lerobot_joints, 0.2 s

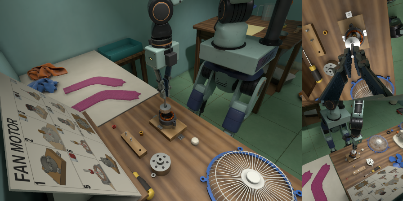R joints -49 34 -60 120 41 49 56, 441 0 954, 1 1 -100, -100 5 -1, 7. Torso joints 380. Base. Camera 789 385 1338, -46 -63 -63, -76 65 -10
{"j1.pos": -48.7, "j2.pos": 34.4, "j3.pos": -60.3, "j4.pos": 119.6, "j5.pos": 41.4, "j6.pos": 49.3, "j7.pos": 56.4, "grip.pos": 5, "t1.pos": 379.8, "forward.pos": 0.0, "left.pos": 0.0, "turn_left.pos": 0.0}

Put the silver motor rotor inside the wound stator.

{"j1.pos": -49.8, "j2.pos": 34.2, "j3.pos": -61.6, "j4.pos": 120.9, "j5.pos": 41.5, "j6.pos": 49.4, "j7.pos": 55.8, "grip.pos": 0, "t1.pos": 380.3, "forward.pos": 0.0, "left.pos": 0.0, "turn_left.pos": 0.0}
